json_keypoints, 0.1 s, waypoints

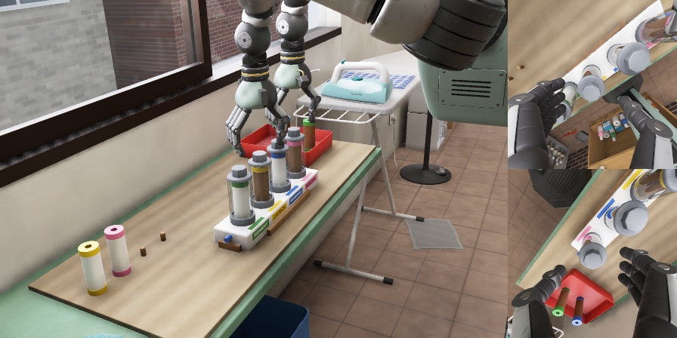R 488 -138 1024, 1 1 -100, 69 73 1, 82, tips 0 -51 145, 23 49 146, 0 49 146, -23 49 147. L 490 43 1025, 0 0 -100, -68 -73 0, 82, tips 0 50 145, 23 -49 146, 0 -49 147, -23 -49 147. Base. Camera -43 979 1424, 47 -79 -39, -87 -49 -6
{"right": {"points": [487.7, -139.0, 1143.8, 453.3, -175.0, 1023.3, 523.4, -100.7, 1024.4], "thumb": [0.0, -50.5, 144.6], "index": [23.0, 49.0, 146.2], "middle": [0.0, 49.4, 146.4], "ring": [-23.0, 48.6, 146.6]}, "left": {"points": [490.0, 43.6, 1145.3, 455.2, 5.8, 1025.5, 524.6, 80.6, 1025.2], "thumb": [0.0, 50.2, 144.7], "index": [23.0, -48.8, 146.5], "middle": [0.0, -49.5, 146.6], "ring": [-23.0, -49.1, 146.7]}, "base": [0.0, 0.0, 0.000]}

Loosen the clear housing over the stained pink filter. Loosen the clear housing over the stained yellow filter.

{"right": {"points": [486.3, -138.0, 1134.0, 455.2, -171.7, 1013.6, 518.9, -102.8, 1014.4], "thumb": [0.0, -45.5, 144.6], "index": [23.0, 43.0, 146.2], "middle": [0.0, 43.4, 146.4], "ring": [-23.0, 43.6, 146.6]}, "left": {"points": [489.2, 43.0, 1135.7, 457.0, 8.3, 1015.8, 521.1, 77.3, 1015.6], "thumb": [0.0, 45.7, 144.7], "index": [23.0, -43.3, 146.5], "middle": [0.0, -44.0, 146.6], "ring": [-23.0, -44.1, 146.7]}, "base": [0.3, -0.7, 0.000]}
